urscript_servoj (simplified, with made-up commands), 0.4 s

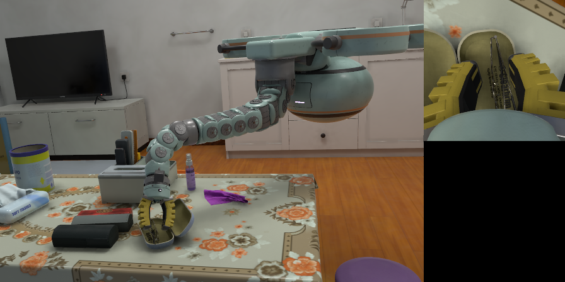R joints -31 27 17 2 38 -24 92, 803 165 45, 35 50 -80, 94 -25 25, 32. Torso joints 141. Camera 1171 1062 487, -51 -83 -24, -84 54 -7
servoj([-0.5438, 0.4755, 0.3042, 0.0324, 0.6566, -0.4196, 1.6050])
rq_move(163)
set_torso([0.141])

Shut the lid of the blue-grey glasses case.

servoj([-0.7067, 0.4550, 0.4532, 0.0869, 0.7926, -0.5098, 1.6298])
rq_move(135)
